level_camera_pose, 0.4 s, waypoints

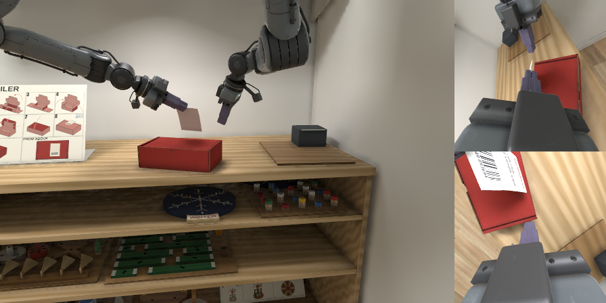R -16 169 1123, -30 90 32, 31 -22 92, 0. L -148 120 1099, 83 47 29, -16 71 -69, 0. Base. Camera 324, 0 24 97, 100 0 0
R496542531470590532531478592000 L463530525583547529484571431000 B500500500

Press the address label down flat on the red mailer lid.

R496542531471590532532478592000 L461535527585548522483565426000 B500500499
